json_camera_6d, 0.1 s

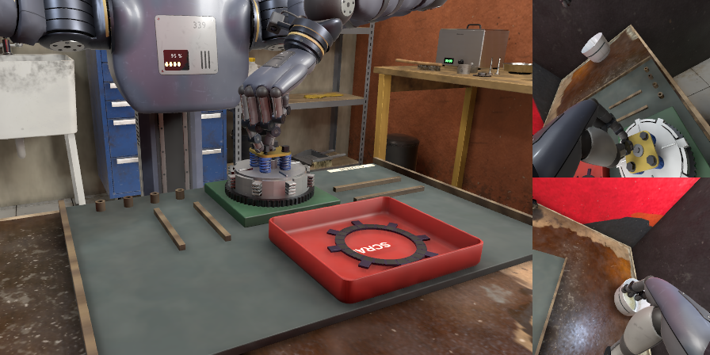R -341 -191 470, -2 95 31, 1 31 -95, 96, tips 15 -12 123, 21 106 124, 4 106 125, -13 107 122, -28 104 102. L -3 -52 666, -1 95 31, 79 -18 58, 0, tips 18 -38 124, 16 -56 125, 7 -45 63, -10 -43 56, -22 -42 51. Camera 268, 2 -95 -31
{"right": {"position": [-0.341, -0.191, 0.470], "rotation": [1.000, 0.011, 0.016, 0.012, 0.309, -0.951], "gripper": 0.096, "thumb": [0.015, -0.012, 0.123], "index": [0.021, 0.106, 0.124], "middle": [0.004, 0.106, 0.125], "ring": [-0.013, 0.107, 0.122], "little": [-0.028, 0.104, 0.102]}, "left": {"position": [-0.003, -0.052, 0.666], "rotation": [-0.612, -0.251, 0.750, 0.791, -0.182, 0.584], "gripper": 0.000, "thumb": [0.018, -0.038, 0.124], "index": [0.016, -0.056, 0.125], "middle": [0.007, -0.045, 0.063], "ring": [-0.010, -0.043, 0.056], "little": [-0.022, -0.042, 0.051]}}

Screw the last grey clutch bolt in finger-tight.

{"right": {"position": [-0.341, -0.190, 0.470], "rotation": [1.000, 0.011, 0.017, 0.012, 0.310, -0.951], "gripper": 0.096, "thumb": [0.015, -0.012, 0.123], "index": [0.021, 0.106, 0.124], "middle": [0.004, 0.106, 0.125], "ring": [-0.013, 0.107, 0.122], "little": [-0.028, 0.104, 0.102]}, "left": {"position": [-0.002, -0.051, 0.664], "rotation": [-0.303, -0.299, 0.905, 0.953, -0.086, 0.290], "gripper": 0.000, "thumb": [0.015, -0.051, 0.119], "index": [0.018, -0.042, 0.120], "middle": [0.006, -0.045, 0.063], "ring": [-0.011, -0.043, 0.055], "little": [-0.021, -0.041, 0.051]}}
